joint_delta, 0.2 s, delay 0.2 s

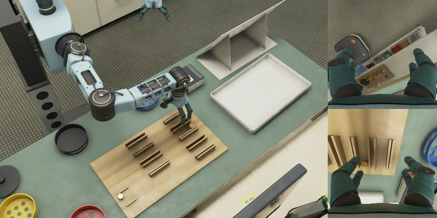R joints 69 97 -73 100 92 -86 -99, 372 -525 92, 0 0 -100, -21 98 0, 94, tips 19 -55 131, 19 55 131, -19 55 131, -19 -55 131. L joints 80 9 -71 59 -108 100 18, 569 49 107, 0 1 -100, 88 -48 0, 112, tips 19 72 127, 19 -72 127, -19 -72 127, -19 73 127. Torso joints 632. Base. Camera -91 -1235 1297, 28 51 -81, 87 -49 0

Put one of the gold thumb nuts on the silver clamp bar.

R470511468495500559521501t500500500i500500500m500500500r500500500 L500500500501500500501500t500501500i500500500m500500500r500500500 B500500500
